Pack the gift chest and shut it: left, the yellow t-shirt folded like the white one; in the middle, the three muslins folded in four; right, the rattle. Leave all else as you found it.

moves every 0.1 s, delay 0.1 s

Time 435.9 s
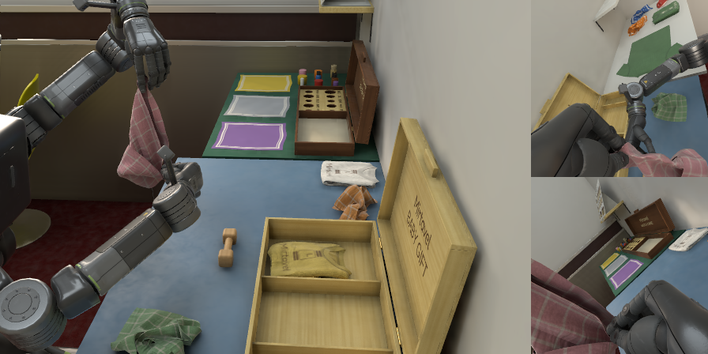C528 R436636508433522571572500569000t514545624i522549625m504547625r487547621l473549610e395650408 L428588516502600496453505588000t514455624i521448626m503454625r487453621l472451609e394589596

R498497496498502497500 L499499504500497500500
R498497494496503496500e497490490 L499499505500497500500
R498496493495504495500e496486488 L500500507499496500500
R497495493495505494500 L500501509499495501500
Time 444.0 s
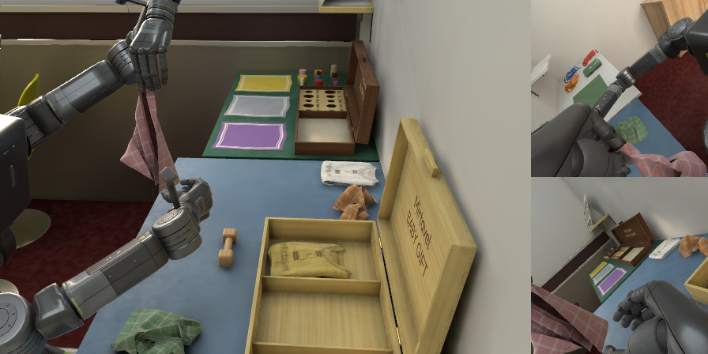C528 R444639492440522577579500562031t515524624i521570625m504570625r487570621l473573609e390651400 L428589519495600495521506597000t513455623i521449626m502454625r487453621l472451609e403595587

R495500500500504500500 L498499500500498500500
R494500500500506501500e492498488 L498499500500498499500
R493500499500508501500 L499499500500497499500
R493499499501509500500 L499498500500497500500
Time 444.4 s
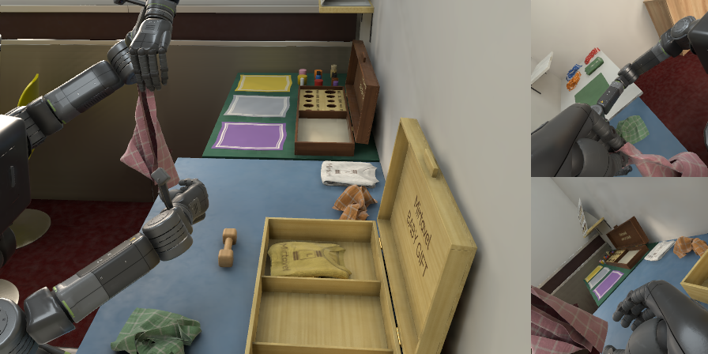C528 R443639492445521581583500556031t515524624i521570625m504570625r487570621l473573609e388651396 L428589519496600495519506598000t513455623i521449626m502454625r487453621l472451609e403595588

R492500500501509500500 L498498500500497500500
R492500500501509500500 L498499501500497500500
R492500500500510500500 L499499501500496500500
R492500500500510500500 L499499500500496500500
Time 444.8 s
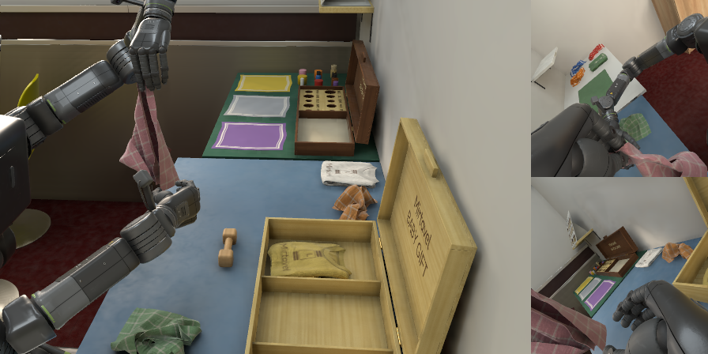C528 R440640493458520589591500542031t515524624i521570625m504570625r487570621l473573609e381650389 L428589519496600495513506599000t513455623i521449626m502454625r487453621l472451609e402595589

R492500500500509500500 L499499500500497500500
R492500500501509500500 L499499500500497500500
R492499501501509500500 L499499500500497500500
R491499501500509500500 L499499501500496499500
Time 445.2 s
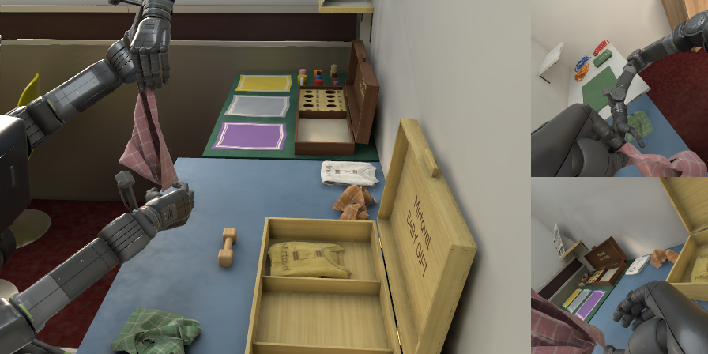C528 R438640493469519593595500531031t515524624i521570625m504570625r487571621l473573609e377648385 L428589519496600495509506599000t513455623i521449626m502454625r487453621l472451609e402595590

R492500501500509500500 L498499501500496499500
R492500502501509500500 L498499501500497500500
R492500506500508500500e499455495 L499499500500497500500
R493499505500506500500e501439500 L499499500500497500500
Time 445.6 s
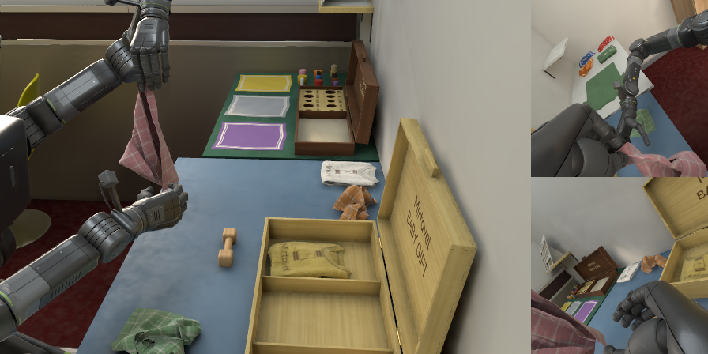C528 R435641494483519597599500517031t515524624i521570625m504570625r487571621l473573609e374634380 L428589519497600495503506600000t513455623i521449626m502454625r487453621l472451609e401595591

R492498500501506501500e499434504 L499499501500497500500
R490500500501506501500e499434510 L499499501499497500500
R491499499501508500500e499437517 L499498500499497500500
R494500498500510500500 L498499500500497500500
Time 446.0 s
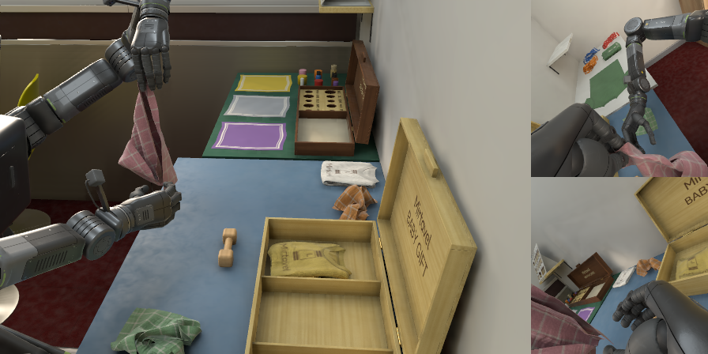C528 R432640494490517598599500510031t515524624i521570625m504570625r487571621l473573609e373613381 L428589519497600494499506600000t514455623i521449626m502454625r487453621l472451609e401595592

R495502497499511500500 L499500501500497500500
R494500499500509500500e500479510 L499499500500497499500
R494500500500507500500e501489507 L499499500500497499500
R495501500500505501500e501496503 L498499500500498500500
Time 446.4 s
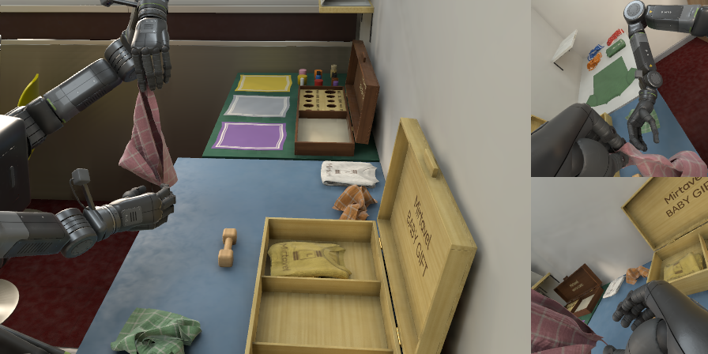C528 R431640493506517598600500494031t515524624i521570625m504570625r487571621l473573609e373596388 L428589519498600494495506600000t514455623i521449626m502454625r487453621l472451609e400594593

R497500500499503500500e500499500
R498499500 L499499500
R499499500500501500500
hold
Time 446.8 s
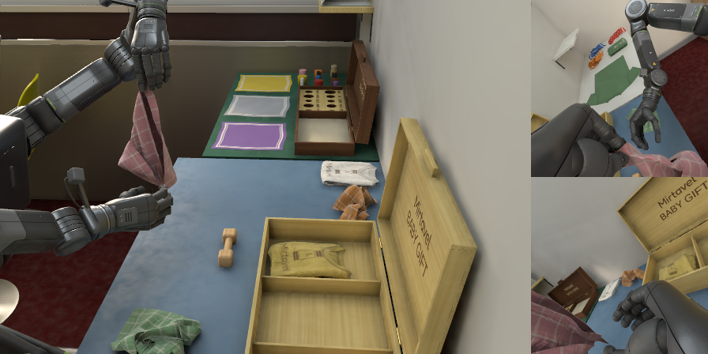C528 R430641493508517598600500491031t515524624i521570625m504570625r487571621l473573609e373596388 L428589519497600494494506600000t514455623i521449626m502454625r487453621l472451609e400594593

hold
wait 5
R499498502501499500500t500503500i500498500m500496500r500497500l500497500
R499497503501498500500t500505500i500496500r500496500l500495500e501509496
R499496504502497500500r500496500e501514494 Le498496501
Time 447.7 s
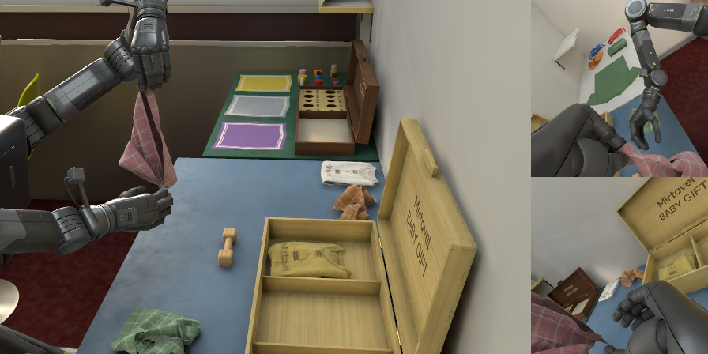C528 R430640494508517598600501492028t515525624i521568625m504568626r487569621l473571609e373597388 L428589519497600494494506600000t514455623i521449626m502454625r487453621l472451609e400595593

R500495505502496500500t501507498i500497499m500498499e502515494
R500494507502495499500t500501500i500499500m500499500
R500494508502494499500t500505499i500498500m500498500
R500495508502494500500t501511497i500494499m500496499
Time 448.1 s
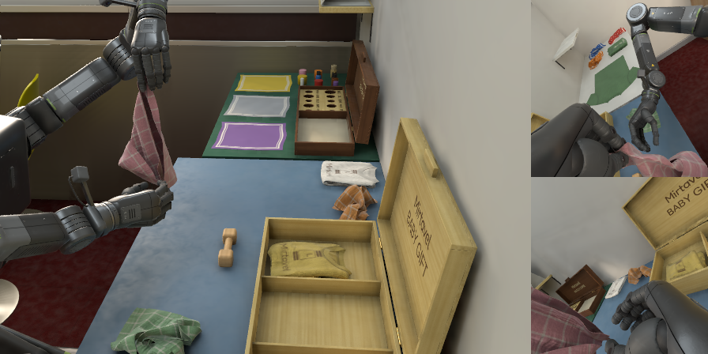C528 R430639496502514599600500498020t515530624i521565625m504565625r487566621l473568609e374603386 L428589519497600494494506600000t514455623i521449626m502454625r487453621l472451609e399594594

R500496508502494500500t500498501i500500501m500501500
R500497509501494500500
R500498509501494499500t499492502
R498499510500494499500
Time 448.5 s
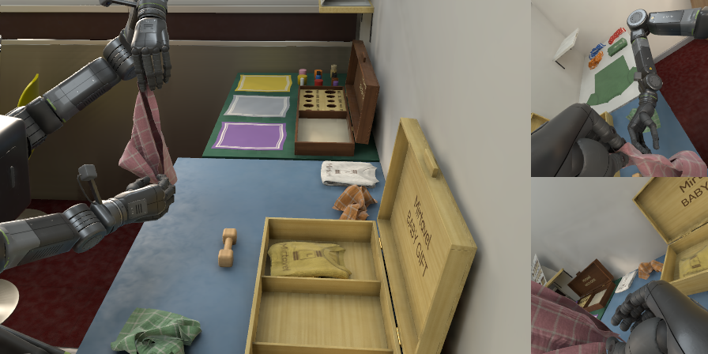C528 R430637500493512599600500507019t515530624i521564626m504565625r487566621l473568609e377609386 L428589519497600494494506600000t514455623i521449626m502454625r487453621l472451609e399594594

R497499510500495500500
R498498510500494500500
R498499511500493500500
R499499512500492500500
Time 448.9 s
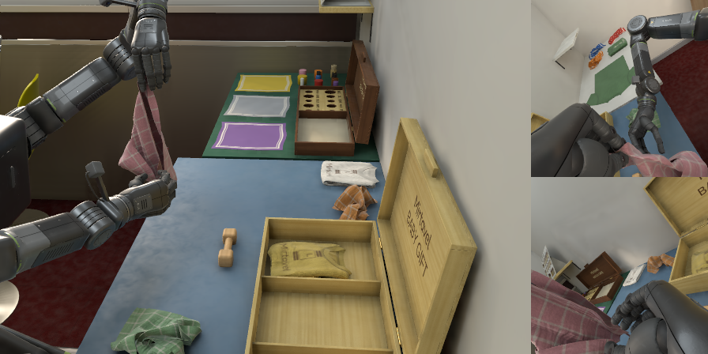C528 R429637504485512598599500515022t515528624i521565626m504566625r487566621l473568609e379613386 L428589519497600494494506600000t514455623i521449626m502454625r487453621l472451609e399594594

R501499511500492500500
R502500510500492500500
R502500508500493500500e505566507
R501499506500495500500e503550510
